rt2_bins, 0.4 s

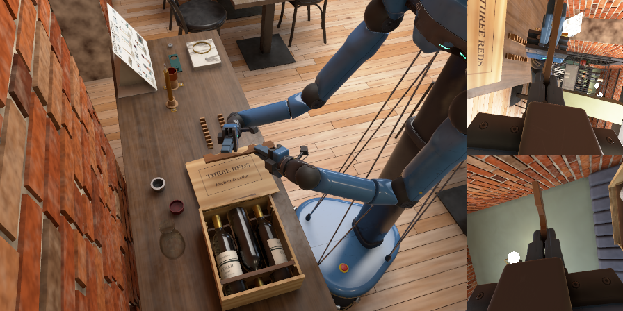R 614 -118 254, 41 86 32, 0 35 -94, 7. L 503 -85 266, 40 -86 -32, 0 -35 94, 7. Base. Camera 801 655 1264, -16 -59 -79, -96 27 0

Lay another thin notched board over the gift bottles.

0 128 128 128 128 128 128 187 128 128 128 128 128 128 255 128 128 128
